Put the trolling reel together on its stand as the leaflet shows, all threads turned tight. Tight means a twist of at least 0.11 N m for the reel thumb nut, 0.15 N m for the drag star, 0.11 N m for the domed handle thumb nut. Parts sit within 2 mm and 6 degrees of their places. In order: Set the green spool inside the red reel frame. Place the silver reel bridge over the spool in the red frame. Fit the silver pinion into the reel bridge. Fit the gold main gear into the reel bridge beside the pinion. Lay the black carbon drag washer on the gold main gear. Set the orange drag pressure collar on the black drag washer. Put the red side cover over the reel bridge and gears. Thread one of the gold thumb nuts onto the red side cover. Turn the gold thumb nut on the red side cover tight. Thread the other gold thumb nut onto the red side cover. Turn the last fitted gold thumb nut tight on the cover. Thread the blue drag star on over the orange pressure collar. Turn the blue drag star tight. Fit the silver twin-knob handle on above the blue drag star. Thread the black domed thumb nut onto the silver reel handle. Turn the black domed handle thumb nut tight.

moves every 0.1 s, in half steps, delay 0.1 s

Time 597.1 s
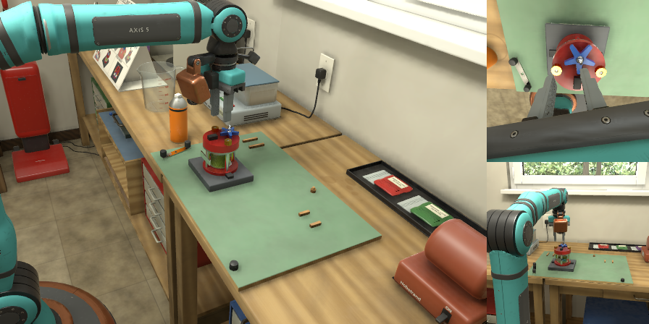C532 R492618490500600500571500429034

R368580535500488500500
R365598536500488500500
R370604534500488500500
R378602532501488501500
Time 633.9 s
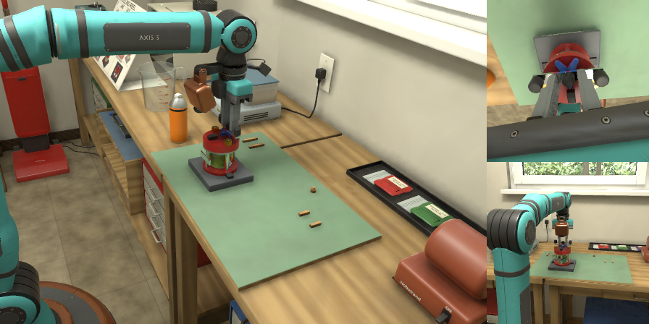C532 R499623487500600500559500419026

R479440492501498498500
R457416481501496498500
R425402467
R400400456500494500540
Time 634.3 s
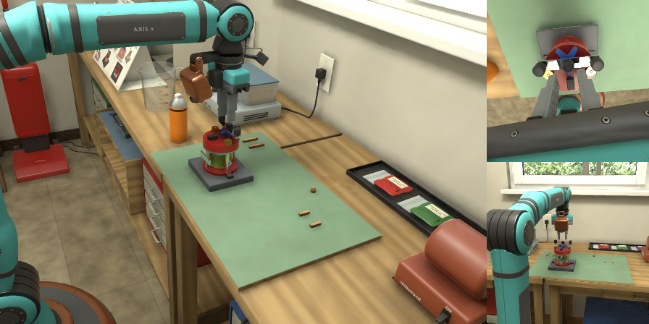C532 R495612485500600500560500420026

R387412451500494500540
R391426452500494500540
R412452460500496500540
R438476472499498502539
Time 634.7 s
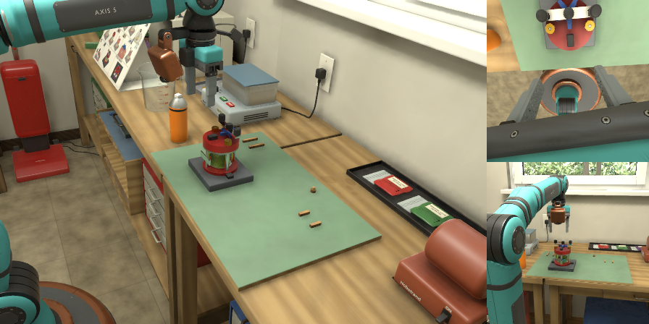C532 R480601479501600500562500421081

R464492484
hold
hold
hold
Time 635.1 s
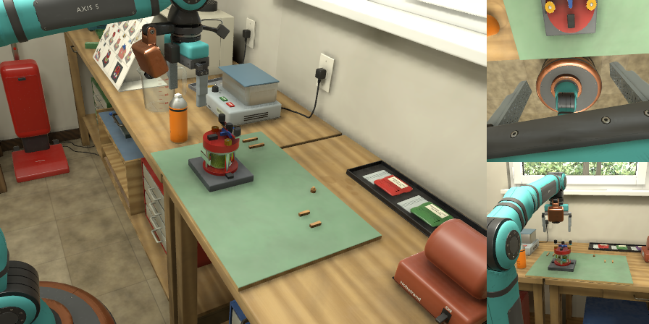C532 R474599476500600500562500422110

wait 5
R500498497
hold
hold
hold
hold
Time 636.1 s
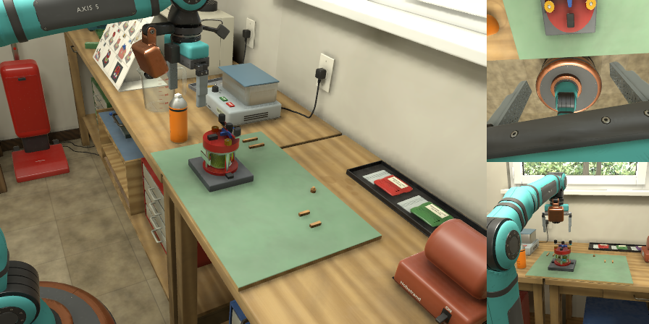C532 R474600476500600500562500422110

hold
hold
hold
hold
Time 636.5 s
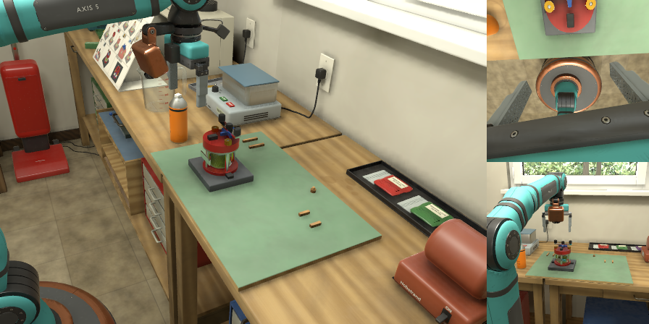C532 R474600476500600500562500422110

hold
hold
hold
hold
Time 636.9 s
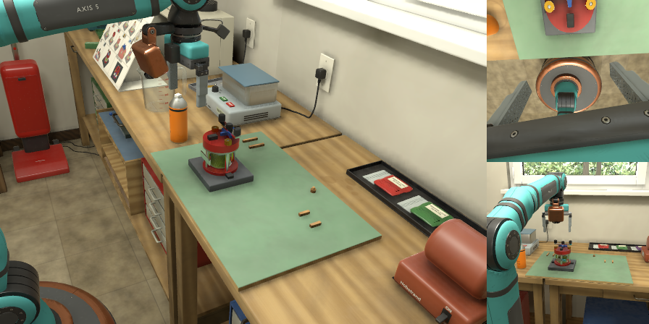C532 R474600476500600500562500422110

done
